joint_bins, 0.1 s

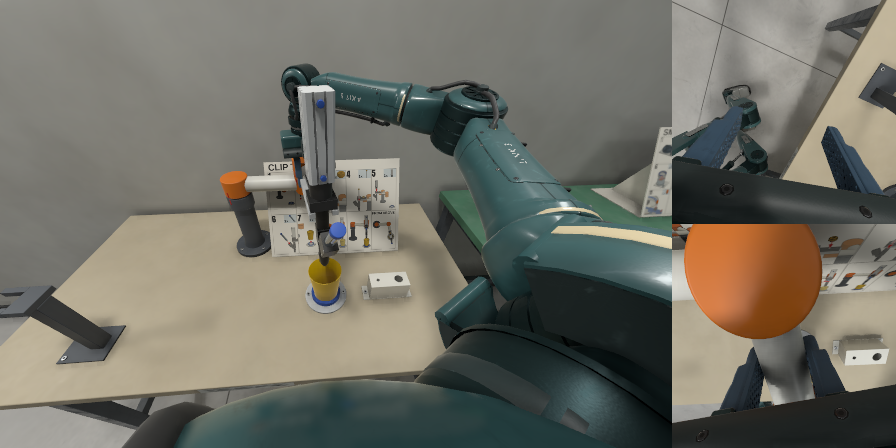R joints 103 41 -95 74 -81 96 53, 549 -271 282, -1 1 -100, -34 -94 0, 38. L joints 139 82 -123 118 103 -100 106, 349 381 295, 0 -1 -100, 94 -33 1, 78. Torso joints 351. Base. Head -34 41. Camera 99 -47 567, 63 -42 -65, -56 -83 0

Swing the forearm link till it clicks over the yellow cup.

128 128 128 128 128 128 128 150 128 128 128 128 128 128 128 180 128 128 128 128 128 128
